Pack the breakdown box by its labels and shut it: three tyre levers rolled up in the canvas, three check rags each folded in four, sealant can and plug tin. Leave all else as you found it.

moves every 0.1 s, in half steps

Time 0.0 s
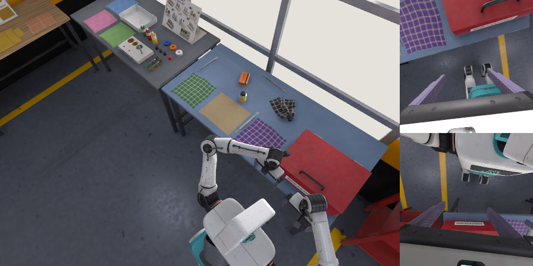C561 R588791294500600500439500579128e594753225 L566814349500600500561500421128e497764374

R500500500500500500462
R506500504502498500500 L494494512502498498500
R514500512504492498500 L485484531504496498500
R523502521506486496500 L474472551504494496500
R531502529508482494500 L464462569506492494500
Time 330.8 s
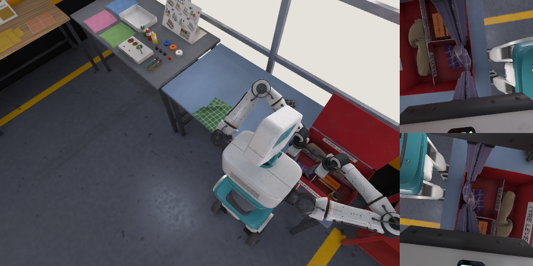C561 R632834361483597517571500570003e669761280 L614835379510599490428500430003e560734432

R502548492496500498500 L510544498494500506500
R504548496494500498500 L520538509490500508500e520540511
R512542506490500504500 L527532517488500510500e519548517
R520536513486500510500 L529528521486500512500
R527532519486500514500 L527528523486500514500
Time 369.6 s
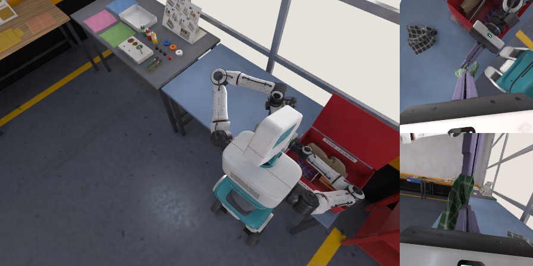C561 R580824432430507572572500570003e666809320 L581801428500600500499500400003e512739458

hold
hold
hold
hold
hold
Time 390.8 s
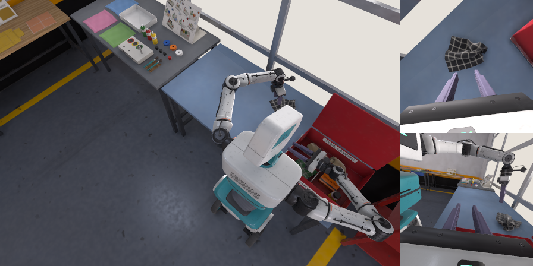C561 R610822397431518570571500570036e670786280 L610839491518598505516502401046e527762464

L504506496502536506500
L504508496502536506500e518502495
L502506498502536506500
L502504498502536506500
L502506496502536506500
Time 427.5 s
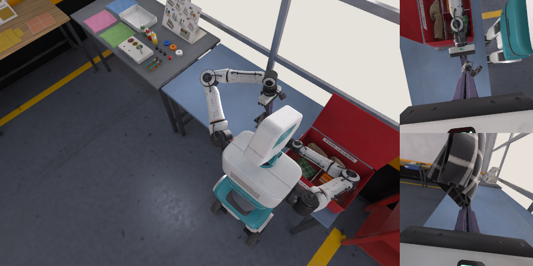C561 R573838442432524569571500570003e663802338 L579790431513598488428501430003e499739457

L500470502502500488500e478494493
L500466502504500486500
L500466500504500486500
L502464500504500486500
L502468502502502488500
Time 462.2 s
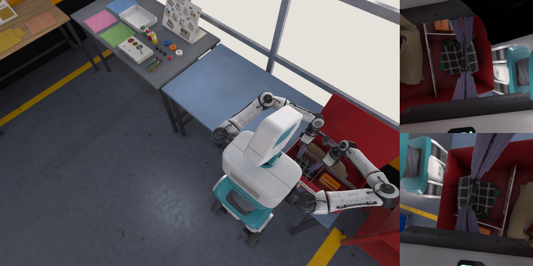C561 R642852370457589487565541564003e674762310 L628848391481590461435459436003e571768438

R518516511498500502500 L517524519500500502500e516524485
R516518513 L517526519e514524486
R518518513 L517526519e515520483
R516516511500500500500 L515524518
R514514510 L511522516
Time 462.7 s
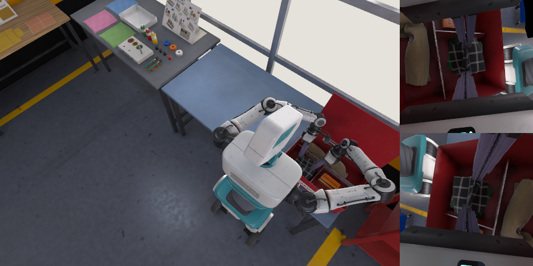C561 R646856374456589486564542564003e674765315 L633854394480590460435458437003e575774434

R512512506 L508520514
R510508504 L506516512
R508504502 L502510510
hold
hold
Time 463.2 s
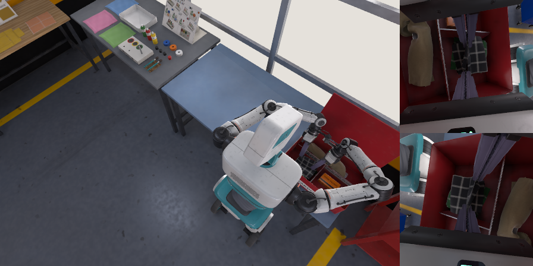C561 R648859375456589486564542564003e674766317 L635857396481590460435458437003e576777432

hold
R502498498500500500525 L498502506502500502525
hold
hold
hold
hold
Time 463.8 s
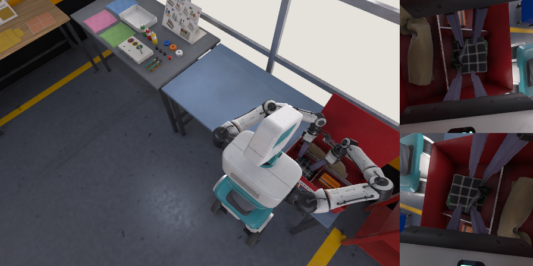C561 R648859375456588486564542564028e674766317 L634858397480590461436458436028e576777432

hold
R500500500
hold
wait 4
R506494508 L508494506
R515488516 L514488512
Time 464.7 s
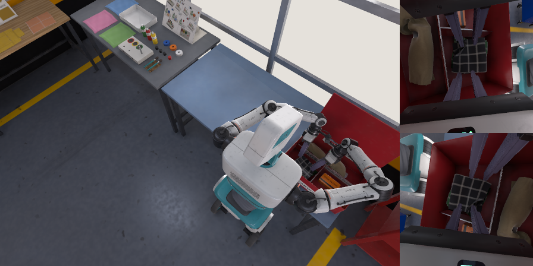C561 R648858376456588486564542564028e674766317 L635857397480590461435458436028e576777431

R521480519 L517480517502500498500
R523472521502500498500 L517470519504500496500
R521464519506500494500 L513460518506500494500
R518460511508500492500 L506458512510500492500
R514456508510500490500 L504456510512500488500
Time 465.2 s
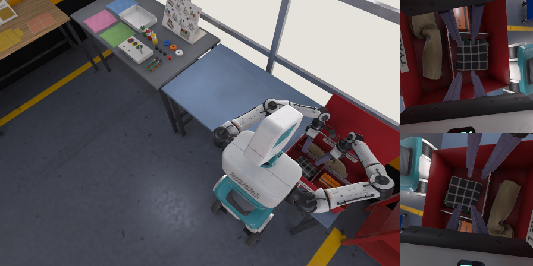C561 R654850381459591490566538565028e673763318 L639848402484592465434464434028e576771432

R512456506512500488500 L502456508512500488500e481446521
R510456504512500488500 L500456506512500488500e479444517
R508454502512500488500e495468468 L498456504512500488500e477450517
R506454500512500488500e495468464 L494456504512500488500e475452517
R504456498514500488500e495474460 L490458502512500488500e472450513
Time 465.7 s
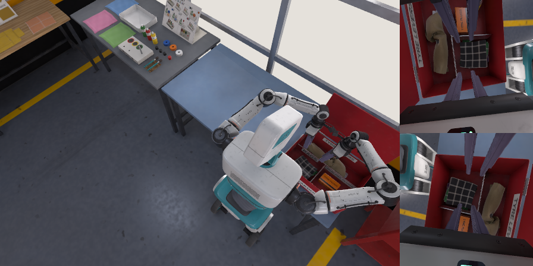C561 R657838381470595500570522568028e672755309 L639836403496597476430480431028e569757437

R502456496514500488500 L488458502512500488500e472450511
R502456496514500488500 L488458502512500488500e474452507
R502458498512500488500 L490460500512500490500
R502462496510500490500 L492466500510500490500
R502470496508500492500 L494472500508500492500
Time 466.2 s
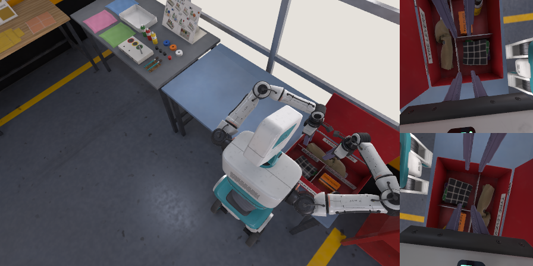C561 R657826380482598512571504570028e670750298 L636825404507599487429497430028e562744439

R500478498506500494500 L496480502506500496500
R500488500504500496500 L498490500
L500496500500500500500
L500500500
hold
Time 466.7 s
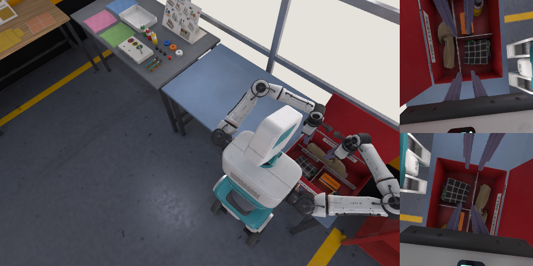C561 R657823380485598515571500570028e670749295 L635823404510599490429500430028e560742439

R502500498500500500528 L500502502500500500536
R516504493500500498500 L508506506504500496500
R532508485502500496500 L518512509508500494500
R549512476504500494500 L528520513512500492500
R561514472504502490500 L537526515514500490500
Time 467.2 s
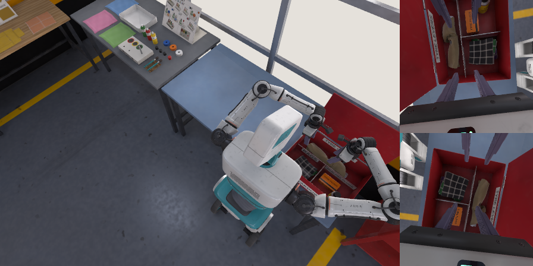C561 R666825376489598517571496570056e670752291 L640826406515599497429508430059e562742438

R567516470504502490500e497514464 L539528517516500489500e519500479
R567516470504500490500 L537528519516500489500e519498477
R567514470504500490500 L535528517514500490500
R565516470504500490500 L531532515512500490500
R563520472504500490500 L526536513510500492500
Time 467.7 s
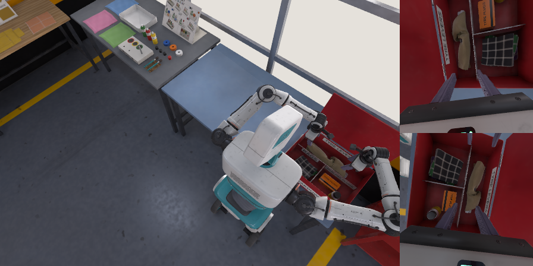C561 R684829368498598521571487569056e669757281 L649834411524597509430524432064e567744433

R563526474502502490500e499532478 L522538511508500496500
R555540478502502490500e499528484 L518542509506500498500
R548552484500500492500 L518542509504498498500
R538558489498500492500 L516542507504498498500
R532562491498502492500 L516542507504500498500
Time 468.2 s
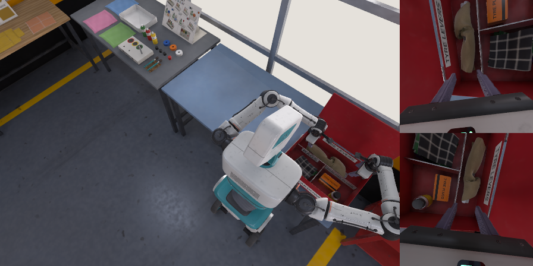C561 R697842363505598521570481569056e669763279 L654846413526596514432528433064e572751430

R530560493500502494500e506524506 L514540506504500498500e514536500
R526554493500502494500e506524506 L512534506504500498500e510540506
R522542495e504516506 L510526506504500498500e506534506
R516530497500500496500 L508520504e504524502
R508516498 L504510502e502514502
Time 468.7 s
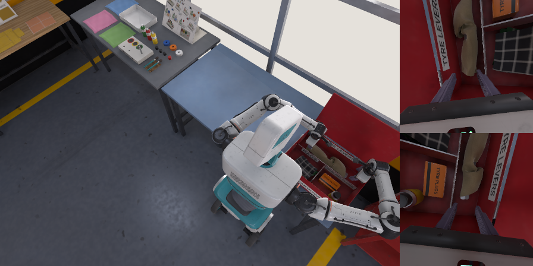C561 R703854362510597520570479568056e670768280 L657854415527595516432531434064e575760430

L502502500
hold
hold
R502508498496500500485
R506518498492500500500
R510528498490502502500
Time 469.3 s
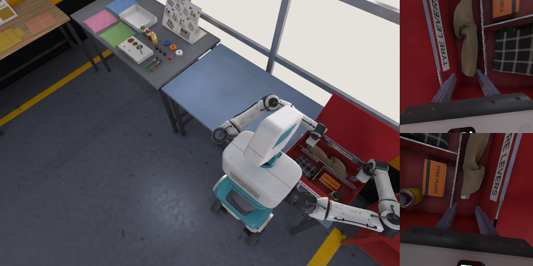C561 R704856361510598517570481569056e671768282 L657854414527595517432531434064e575761430

R512534498488502502500
R510538498488502500500
R506538500492500500500
R504538500496500500500
R502536500
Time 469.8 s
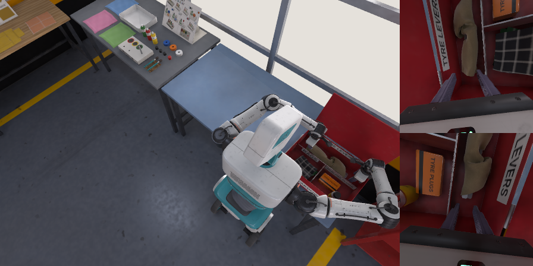C561 R706865361508599509571488570041e674770291 L657854414527595517432531434064e575761430

R502528502
R500518502
R500508500
R500504500
hold
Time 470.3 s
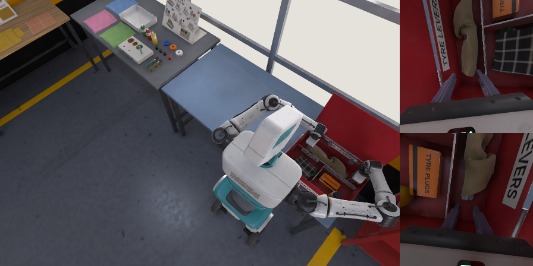C561 R706871361508599509571488569041e674772292 L657854414527595517432531434064e575761430

hold
R498502502498500500497
R496506504498500502500
R494508508498500502500
R490508510496500502500
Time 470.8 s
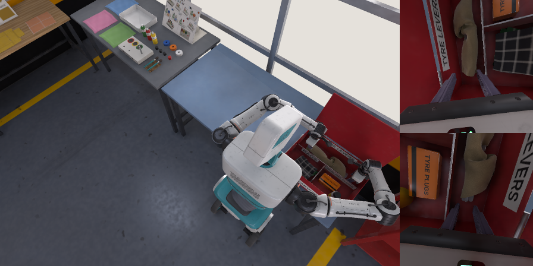C561 R705872361508599508571489570041e674772294 L657854414527595517432531434064e575761430

R488506512
R486502512
R486500512
R486500514
R486500514
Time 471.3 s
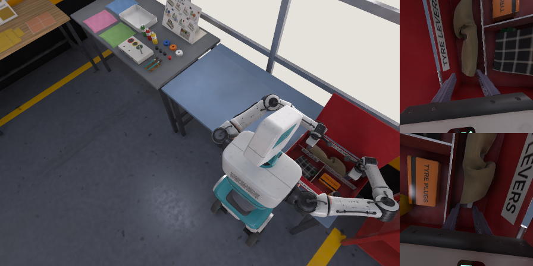C561 R702873365507600506571491570038e675772298 L657854414527595517432531434064e575761430

R486500512
R490500510
R494502508
R496502504
Re500494504
